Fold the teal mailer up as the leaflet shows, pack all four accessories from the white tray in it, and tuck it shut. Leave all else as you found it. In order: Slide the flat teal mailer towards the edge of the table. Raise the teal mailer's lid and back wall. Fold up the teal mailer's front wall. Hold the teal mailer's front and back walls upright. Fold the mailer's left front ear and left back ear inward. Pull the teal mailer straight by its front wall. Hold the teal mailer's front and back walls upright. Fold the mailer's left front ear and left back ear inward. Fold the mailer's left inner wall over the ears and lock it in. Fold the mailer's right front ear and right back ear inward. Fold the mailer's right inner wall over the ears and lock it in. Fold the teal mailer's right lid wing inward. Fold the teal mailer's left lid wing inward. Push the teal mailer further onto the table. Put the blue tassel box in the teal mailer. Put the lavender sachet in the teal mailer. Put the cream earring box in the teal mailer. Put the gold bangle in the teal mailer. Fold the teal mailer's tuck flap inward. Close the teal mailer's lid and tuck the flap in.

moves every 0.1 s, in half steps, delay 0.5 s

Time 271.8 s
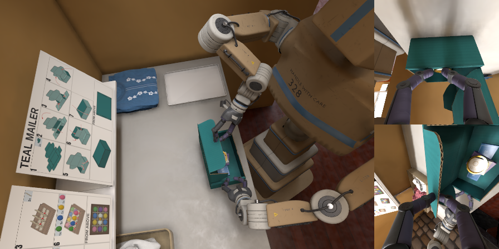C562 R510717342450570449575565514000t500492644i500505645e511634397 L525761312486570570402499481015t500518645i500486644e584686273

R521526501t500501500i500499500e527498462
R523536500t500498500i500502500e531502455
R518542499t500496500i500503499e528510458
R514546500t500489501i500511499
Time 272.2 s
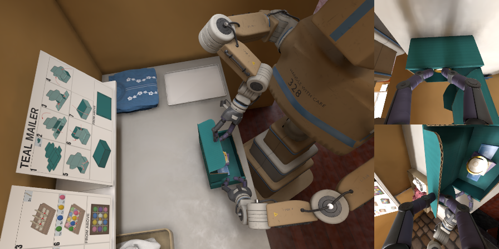C562 R510717342450570449575564514000t500492644i500505646e511633396 L525761312486570570402499481015t500518645i500486644e585686272

R510546501t500474501i500525498
R506546500t500468500i500531497
R503544500t500472498i500520499
R500538500t500482498i500507501
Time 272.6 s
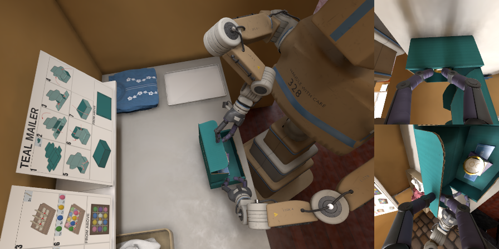C562 R513722342450570449575565514001t500490644i500508647e516632389 L525761312486570570402499481015t500518645i500486644e585686272

R497534500t500492499i500499501e483542503
R499528501t500499500e483538506
R499522501t500505501
R500512503t500509502
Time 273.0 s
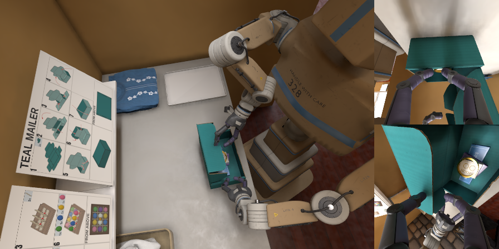C562 R515731342450570449575564514049t500464646i500529646e519639383 L525761312486570570402499481015t500518645i500486644e585686272

Rt500512502
Rt500513501
Rt500513501
Rt500511500
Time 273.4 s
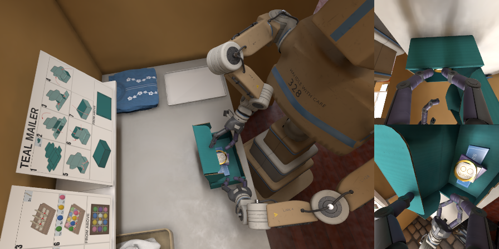C562 R514737342450570449575565514075t500446644i500537646e517647382 L525761312486570570402499481015t500518645i500486644e585686272

Rt500508500
Rt500506500
R504494501
R517462503501500490500
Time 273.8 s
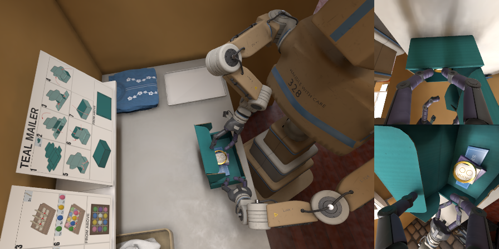C562 R514740342450570449575564514066t500454645i500536646e516648382 L525761312486570570402499481015t500518645i500486644e585686272

R524428504504502479500t500501500
R506410503509502466500t500499500
R482404499510500453500t500498501
R460404491509498446500t500497501
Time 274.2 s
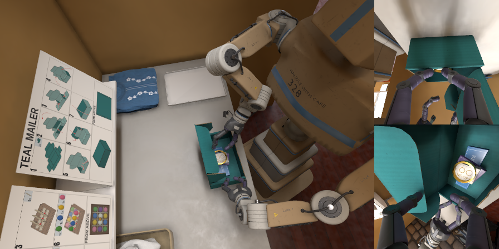C562 R514740342450570449575564514057t500463646i500536646e516648382 L525761312486570570402499481015t500518645i500486644e585686272

R445406487509498443500
R432416483510498442500t500500499
R428432482509498446500t500501499
R453458487504498465500
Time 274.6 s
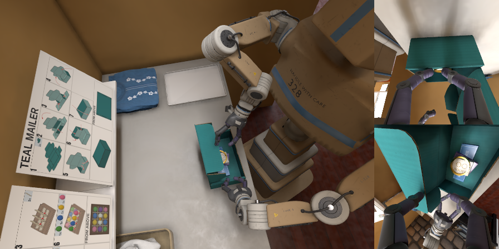C562 R517728343459578452584553515055t500465646i500536646e511636394 L525761312486570570402499481015t500518645i500486644e585686272

R486484494
hold
hold
hold
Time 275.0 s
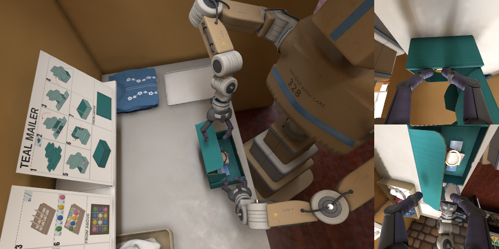C562 R506710341493591459597516518057t500463646i500536646e504631421 L525761312486570570402499481015t500518645i500486644e585686272

R503498500
R504498499
R506498497
hold
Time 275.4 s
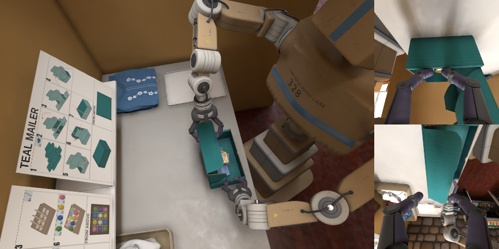C562 R500705340508592460598500519056t500463646i500536646e504631422 L525761312486570570402499481015t500518644i500485644e585686272

R503498497
hold
hold
R479524493500500494500
R458548489501500490500
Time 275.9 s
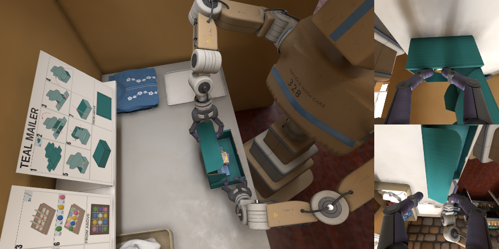C562 R501705339507591460598500518056t500463646i500536646e504631421 L525761312486570570402499481015t500518644i500486644e585686272

R466558491501500493500e492534475
R493550499500500497500
R518542504
R531540506
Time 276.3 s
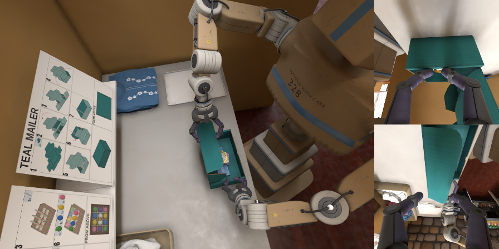C562 R500706339508591460598500519056t500463646i500536646e504631421 L525761312486570570402499481015t500518645i500486644e585686272

R534538506
R533542504
R531542503i500500501
R531544506499500501500
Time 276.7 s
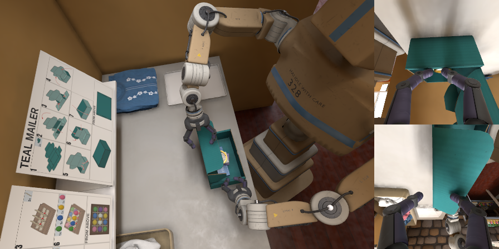C562 R495716338513591461598494519056t500463646i500536646e502638417 L525761312486570570402499481015t500517644i500485644e585686272

R531542506
R534540506497500503500 L508506494
R545536509496500516500 L510492487
R558532510493500530500i500498500e501506487 L513476479
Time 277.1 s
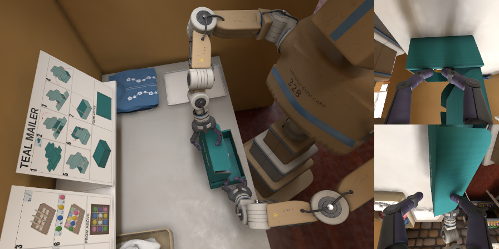C562 R501726339513591461598494519056t500463646i500536646e500643419 L525761312486570570402499481015t500518645i500486644e585686272

R564532510493500535500 L513460470t500502501
R559536511493500535500t500506500i500493499 L517452463t500502501i500498501
R548540509494500531500t500511499i500487498 L520452455
R528526506t500517497i500479495 L516470467
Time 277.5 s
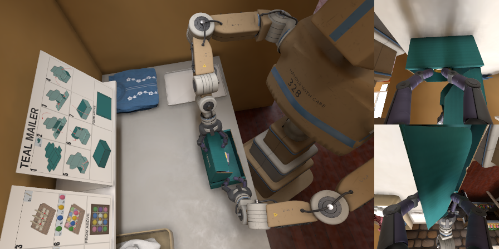C562 R508735340511591459598497519058t500463646i500537647e499648419 L525761312486570570402499481016t500518645i500485644e585686272

R510510501500500506500t500513498i500483496 L508486489
Ri500489498
Rt500505500i500497500
R503498503500500500500t500503500i500500501 L503496503
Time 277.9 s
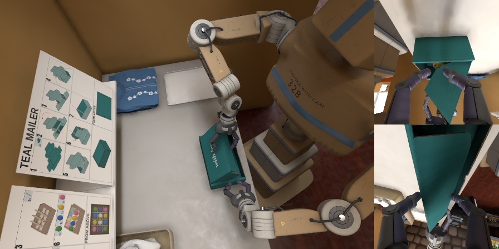C562 R517741342491589455597519518060t500461646i500537647e499651414 L527755306486571569402499481024t500521646i500480646e588682266

Ri500499500
R501498501
Rt500506499i500494499
hold
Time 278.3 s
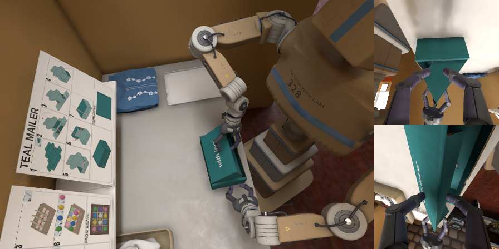C562 R520745342484587454595527518041t500470645i500527645e501653409 L528752301486571569402500481025t500521646i500480647e589680263

Rt500504500i500496500 L506496503
R504504501500500503500t500503500i500498500 L508490494
R510514504499500507500t500502500i500499500 L514482483
R516526504499500510500i500499500 L521468459
R518536504497500511500t500501500 L530458434
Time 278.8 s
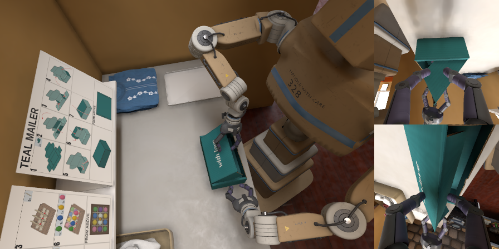C562 R521745343484587454595527518043t500469645i500529646e501653409 L528751301486571569402500481025t500521646i500480647e589680263

R518540504499500507500i500498500 L525466443
R517542506t500501500 L514482477
R511530506500500503500
L503498506
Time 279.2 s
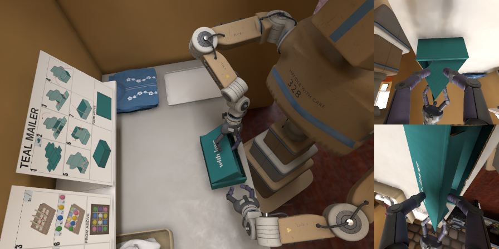C562 R521746343482587454594529518043t500470646i500530646e501654408 L529750299486571569402499481025t500522646i500480647e590679262

Rt500501500
R501500501i500495499
hold
hold
